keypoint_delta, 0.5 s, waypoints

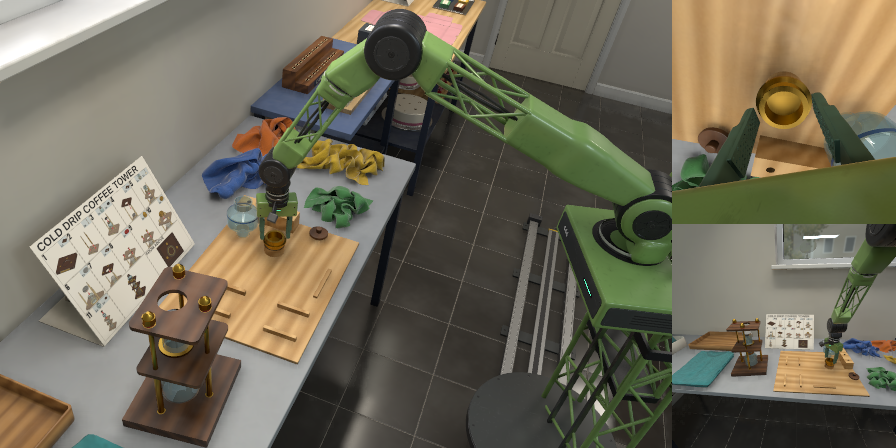R -60 1122 1317, 0 100 0, -98 0 -18, 64. Base. Camera 1189, 7 63 78, 99 -10 0

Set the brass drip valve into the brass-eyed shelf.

R500507500461499493539499508 B500500500
